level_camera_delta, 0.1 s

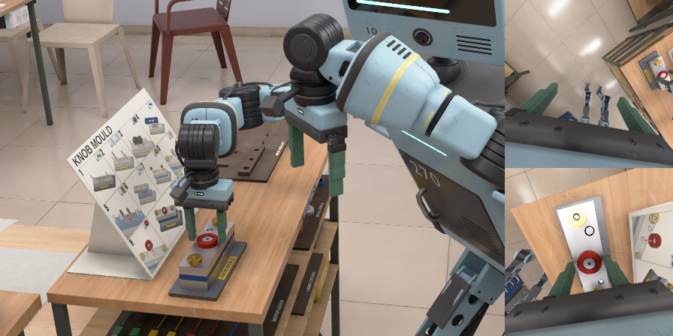R -137 836 1497, 0 100 0, -96 0 27, 53. L 69 555 1174, -1 100 0, -43 0 90, 110. Base. Camera 920, -2 42 91, 100 5 0

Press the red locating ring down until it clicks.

R499505500500500500500 L500500500 B500500500
